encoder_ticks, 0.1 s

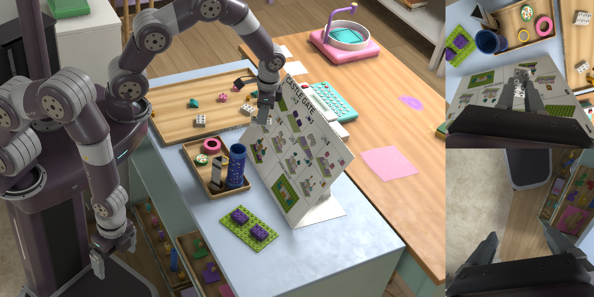R joints -12 17 31 122 0 10 12, 324 -133 148, 0 0 -100, 0 100 0, 94. L joints 50 25 22 93 -1 40 -16, 318 505 216, -1 0 -100, -56 83 1, 25. Torso joints 738. Base. Camera 985 -687 1325, -41 61 -68, 79 61 7
1914,2247,2398,3439,2044,2157,2186,94,2622,2337,2295,3111,2040,2498,1871,25,738,0,0,2048

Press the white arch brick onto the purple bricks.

1914,2247,2398,3438,2047,2157,2183,94,2540,2356,2286,3085,2048,2514,1855,0,738,0,0,2048
